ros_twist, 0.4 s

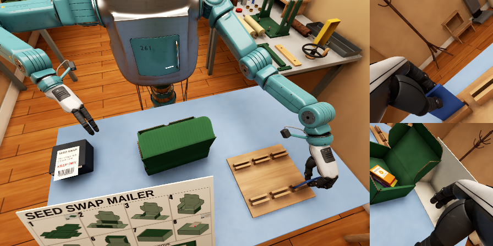R 453 -260 182, 17 12 -98, 80 56 21, 91, tips 15 -6 124, 21 99 125, 4 100 126. L 740 441 89, 20 3 -98, -97 -12 -20, 1, tips 16 -39 124, 22 -54 126, 4 -55 125. Base. Camera 844 7 667, -56 9 -82, 16 99 0

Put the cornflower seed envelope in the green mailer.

right_twist: {linear: {x: 0.000, y: 0.000, z: 0.000}, angular: {x: 0.00, y: 0.00, z: 0.00}}
right_gripper: {position: 0.091}
right_thumb: {thumb_x: 0.000, thumb_y: 0.000, thumb_z: 0.000}
right_index: {index_x: 0.000, index_y: 0.000, index_z: 0.000}
right_middle: {middle_x: 0.000, middle_y: 0.000, middle_z: 0.000}
left_twist: {linear: {x: -0.036, y: -0.027, z: 0.207}, angular: {x: -0.01, y: -0.02, z: -0.06}}
left_gripper: {position: 0.000}
left_thumb: {thumb_x: 0.000, thumb_y: 0.000, thumb_z: 0.000}
left_index: {index_x: 0.000, index_y: 0.000, index_z: 0.000}
left_middle: {middle_x: 0.000, middle_y: 0.000, middle_z: 0.000}
cmd_vel: {linear: {x: 0.000, y: 0.000}, angular: {z: 0.000}}
